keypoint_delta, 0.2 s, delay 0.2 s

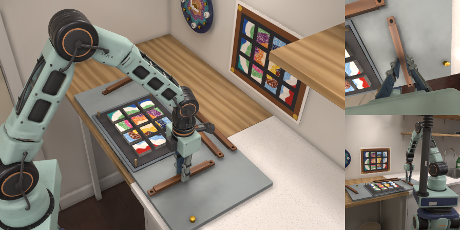R 30 948 822, 0 100 0, 53 0 -85, 19. Base. Camera 1000, 0 65 76, 100 0 0

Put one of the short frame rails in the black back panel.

R490454520506499492495499509
